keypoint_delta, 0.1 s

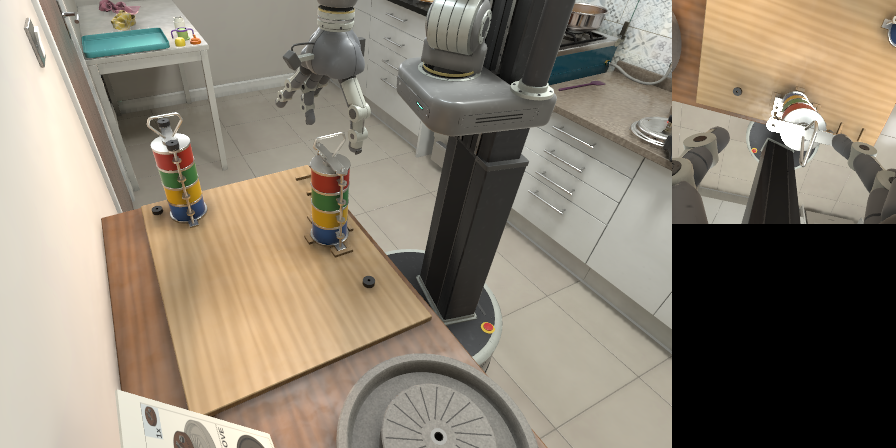R -5 373 732, -4 100 -4, -63 0 78, 114, tips 0 -73 176, 30 124 157, 0 65 178, -30 121 160. Base. Camera 701, 1 64 77, 100 -1 0

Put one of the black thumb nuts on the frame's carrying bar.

R508507473495498513497500468t500508500i500500500m500488500r500503497 B500500500
